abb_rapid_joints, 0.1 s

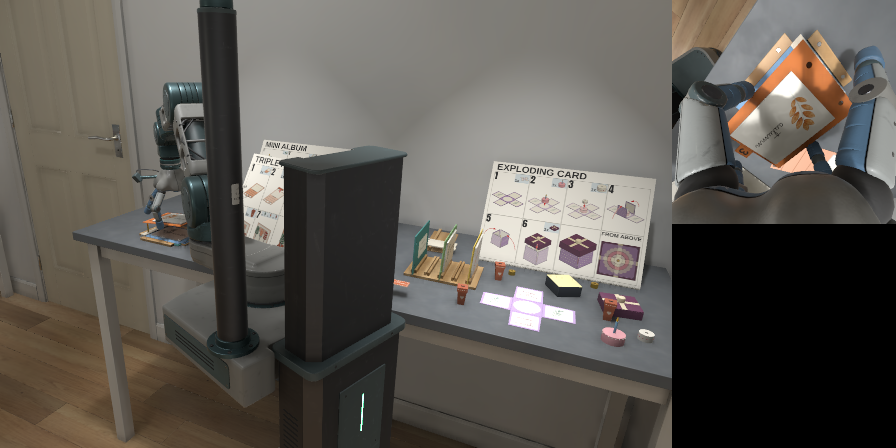R joints -7 23 36 84 0 60 54, 656 -104 63, 0 0 -100, 35 -94 0, 107, tips 0 -63 158, 111 0 148, 0 63 158, -112 0 148. Torso joints 584. Base. Camera -679 553 557, 66 -68 -33, -71 -70 3
MoveAbsJ [-7.1,23.1,36.1,83.8,0.0,60.2,53.6], vmax, fine, tool0;
g_MoveTo 106.8;
Set_thumb [0.0,-62.7,157.8];
Set_index [111.3,0.0,148.0];
Set_middle [0.0,63.1,157.9];
Set_ring [-111.8,0.0,148.1];
Set_torso [583.7];
Set_base [0.0,0.0,0.0];

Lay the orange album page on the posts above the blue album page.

MoveAbsJ [-7.4,22.4,37.0,82.5,0.1,60.6,54.5], vmax, fine, tool0;
g_MoveTo 92.4;
Set_thumb [0.0,-60.6,157.8];
Set_index [111.4,0.0,147.9];
Set_middle [0.0,58.4,157.9];
Set_ring [-111.7,0.0,148.2];
